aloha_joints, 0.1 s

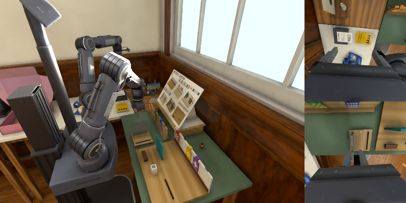R joints -36 37 10 104 -24 56 58, 347 52 151, 0 0 -100, 7 -100 0, 23. L joints 19 7 -28 72 -10 87 -47, 312 559 322, 0 0 -100, 0 -100 0, 110. Torso joints 521. Base. Camera 190 -758 719, 25 83 -49, 95 -31 -3
[0.338, 0.124, -0.484, 1.261, -0.182, 1.515, -0.825, 1.00, -0.634, 0.653, 0.183, 1.818, -0.427, 0.985, 1.016, 0.21, 0.521, 0.000, 0.000, 0.000]

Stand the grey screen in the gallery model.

[0.337, 0.124, -0.484, 1.261, -0.182, 1.515, -0.824, 1.00, -0.667, 0.702, 0.158, 1.816, -0.428, 0.941, 1.106, 0.21, 0.521, 0.000, 0.000, 0.000]
